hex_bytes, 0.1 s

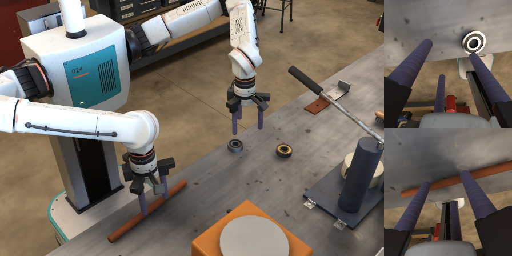R -124 818 705, 4 100 -3, -24 -2 -97, 71. L 169 810 1021, 6 100 -5, -71 1 -71, 86. Camera 865, -1 63 78, 100 1 0

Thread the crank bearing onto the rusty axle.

8387DF87582A7D380072F82A8B68218017C880451C
